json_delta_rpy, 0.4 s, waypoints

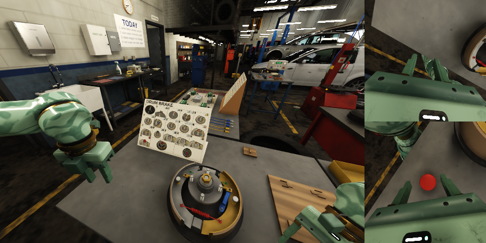R 243 -297 940, -25 51 -82, 90 43 -1, 74. L 381 242 1069, 1 -1 -100, -3 -100 1, 42. Base. Head 0 31. Camera 158 0 1392, 86 0 -51, 0 -100 0

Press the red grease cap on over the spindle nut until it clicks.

{"right": {"position": {"x": -1.5, "y": 7.3, "z": -38.8}}, "left": {"position": {"x": 0.0, "y": -0.1, "z": 0.0}}}
